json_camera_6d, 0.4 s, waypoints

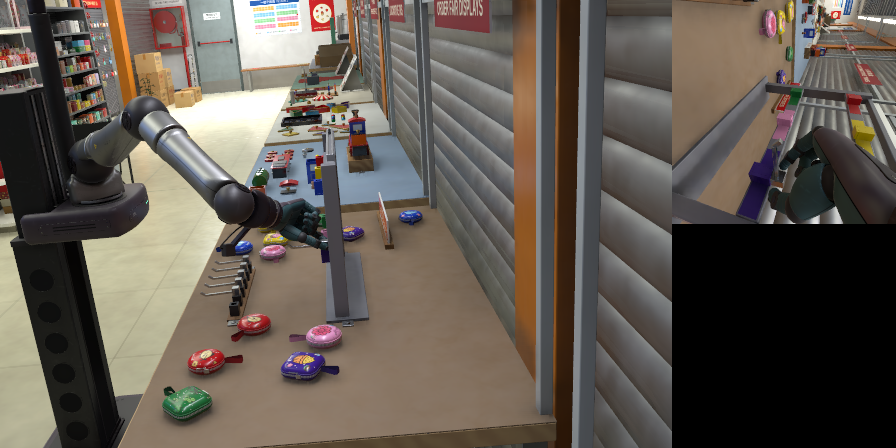R -29 38 1428, 85 49 19, -2 -32 95, 15, tips 15 27 124, 15 68 126, 6 45 72, -10 40 64, -22 40 58. Base. Camera 617, -9 -95 -30
{"arm": {"position": [-0.029, 0.038, 1.428], "rotation": [-0.526, 0.808, 0.265, -0.021, -0.324, 0.946], "gripper": 0.015, "thumb": [0.015, 0.027, 0.124], "index": [0.015, 0.068, 0.126], "middle": [0.006, 0.045, 0.072], "ring": [-0.010, 0.040, 0.064], "little": [-0.022, 0.040, 0.058]}, "base": [0.000, 0.000, 0.000]}

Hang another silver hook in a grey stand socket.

{"arm": {"position": [-0.059, 0.034, 1.426], "rotation": [-0.525, 0.809, 0.266, -0.021, -0.324, 0.946], "gripper": 0.018, "thumb": [0.015, 0.025, 0.124], "index": [0.015, 0.070, 0.126], "middle": [0.006, 0.044, 0.074], "ring": [-0.010, 0.040, 0.065], "little": [-0.021, 0.039, 0.060]}, "base": [0.000, 0.000, 0.000]}
